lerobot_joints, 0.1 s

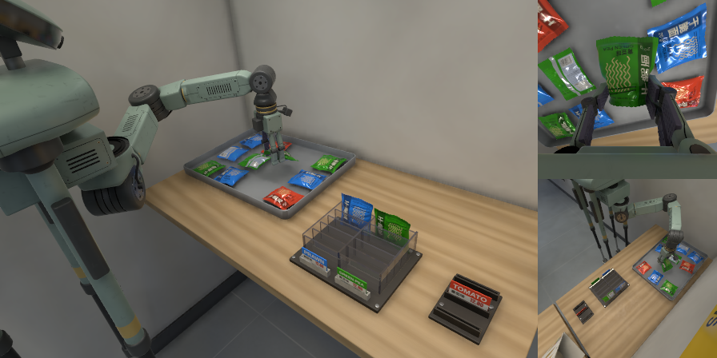R joints -51 102 81 104 76 96 -41, 707 -23 912, -1 0 -100, -25 -97 0, 57. Torso joints 618. Base. Camera 41 -764 1438, 55 64 -53, 70 -70 -12
{"j1.pos": -50.6, "j2.pos": 101.8, "j3.pos": 81.2, "j4.pos": 104.2, "j5.pos": 76.1, "j6.pos": 95.8, "j7.pos": -40.8, "grip.pos": 47, "t1.pos": 617.9, "forward.pos": 0.0, "left.pos": 0.0, "turn_left.pos": 0.0}

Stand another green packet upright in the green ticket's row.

{"j1.pos": -47.7, "j2.pos": 104.2, "j3.pos": 76.5, "j4.pos": 105.4, "j5.pos": 75.3, "j6.pos": 97.6, "j7.pos": -27.9, "grip.pos": 47, "t1.pos": 617.9, "forward.pos": 0.0, "left.pos": 0.0, "turn_left.pos": 0.0}
